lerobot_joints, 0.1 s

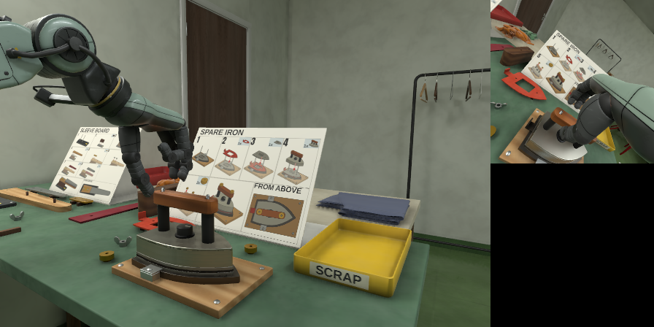R joints 10 -3 113 2 -57 -4, 602 -70 1015, 26 -5 -96, 96 -12 26, 54, tips 19 19 149, 31 92 150, 8 93 150, -13 48 80. Torso joints 823. Base. Camera 165 -450 1108, 89 44 -12, 44 -90 0
{"j1.pos": 10.5, "j2.pos": -3.4, "j3.pos": 112.6, "j4.pos": 2.4, "j5.pos": -57.0, "j6.pos": -4.0, "grip.pos": 47, "thumb_x.pos": 19.4, "thumb_y.pos": 19.4, "thumb_z.pos": 148.7, "index_x.pos": 30.7, "index_y.pos": 92.4, "index_z.pos": 150.3, "middle_x.pos": 8.0, "middle_y.pos": 93.1, "middle_z.pos": 149.6, "ring_x.pos": -13.3, "ring_y.pos": 48.3, "ring_z.pos": 79.6, "t1.pos": 822.6, "forward.pos": 0.0, "left.pos": 0.0, "turn_left.pos": 0.0}

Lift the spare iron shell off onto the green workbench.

{"j1.pos": 15.3, "j2.pos": -3.0, "j3.pos": 110.6, "j4.pos": 6.7, "j5.pos": -53.4, "j6.pos": -9.8, "grip.pos": 47, "thumb_x.pos": 19.4, "thumb_y.pos": 19.2, "thumb_z.pos": 148.7, "index_x.pos": 30.9, "index_y.pos": 92.3, "index_z.pos": 150.3, "middle_x.pos": 8.0, "middle_y.pos": 93.7, "middle_z.pos": 149.6, "ring_x.pos": -13.3, "ring_y.pos": 48.3, "ring_z.pos": 79.8, "t1.pos": 822.6, "forward.pos": 0.1, "left.pos": 0.0, "turn_left.pos": 0.0}
